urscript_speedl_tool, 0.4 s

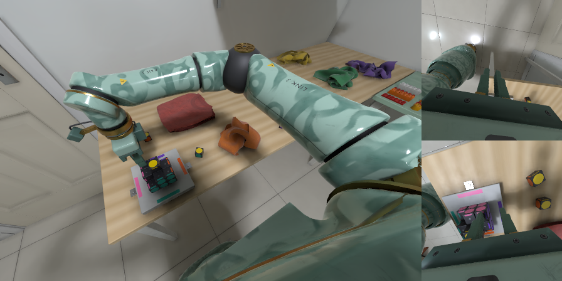R -213 366 221, 0 100 -2, -50 2 87, 36. L -388 269 -25, 0 100 -1, -43 1 90, 12. Base. Head -30 52. Camera 452, 0 79 62, 100 0 0

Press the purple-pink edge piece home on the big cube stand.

speedl(in_tool([0.002, 0.002, -0.119, -0.01, 0.01, 0.00]), a=5) # right
rq_move(172) # right
speedl(in_tool([0.000, 0.000, 0.000, 0.00, 0.00, 0.00]), a=5) # left
rq_move(227) # left
set_base([0.000, 0.000, 0.000])
set_head([0.00, 0.00])
